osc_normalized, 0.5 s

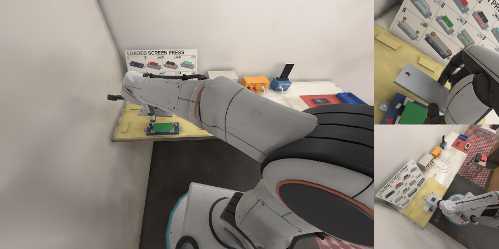R 438 418 111, 2 1 -100, 99 14 2, 26, tips 23 35 155, 23 99 157, 9 64 89, -14 61 79, -31 59 72. Base. Camera 15 172 588, 62 12 -78, 18 -98 0

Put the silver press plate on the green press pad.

[-0.105, -0.148, -0.285, -0.010, 0.004, 0.122, 0.85, 0.000, 0.000, 0.000, 0.000, 0.000, 0.000, 0.000, 0.000, 0.000, 0.000, 0.000, 0.000, 0.000, 0.000, 0.000, 0.000, 0.000, 0.000]
